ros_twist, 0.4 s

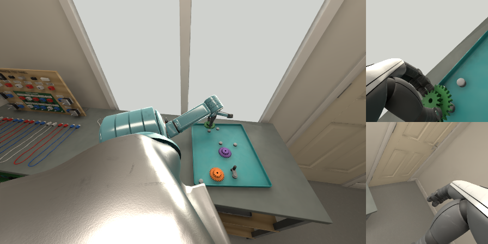R 459 -111 506, 0 0 -100, 100 0 0, 96, tips 15 -12 123, 21 106 124, 4 106 125. L 427 548 82, 1 0 -100, -47 -88 0, 31, tips 15 -23 124, 23 -68 125, 6 -70 125. Base. Head 71 42. Camera 93 79 578, 24 71 -66, 95 -32 0

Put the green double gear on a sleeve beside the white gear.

right_twist: {linear: {x: 0.000, y: 0.000, z: 0.000}, angular: {x: 0.00, y: 0.00, z: 0.00}}
right_gripper: {position: 0.096}
right_thumb: {thumb_x: 0.000, thumb_y: 0.000, thumb_z: 0.000}
right_index: {index_x: 0.000, index_y: 0.000, index_z: 0.000}
right_middle: {middle_x: 0.000, middle_y: 0.000, middle_z: 0.000}
left_twist: {linear: {x: -0.231, y: 0.125, z: 0.052}, angular: {x: -0.01, y: 0.01, z: 0.04}}
left_gripper: {position: 0.017}
left_thumb: {thumb_x: 0.000, thumb_y: 0.000, thumb_z: 0.000}
left_index: {index_x: 0.000, index_y: 0.000, index_z: 0.000}
left_middle: {middle_x: 0.000, middle_y: 0.000, middle_z: 0.000}
cmd_vel: {linear: {x: 0.000, y: 0.000}, angular: {z: 0.000}}
head: {pan: 0.00, tilt: 0.00}
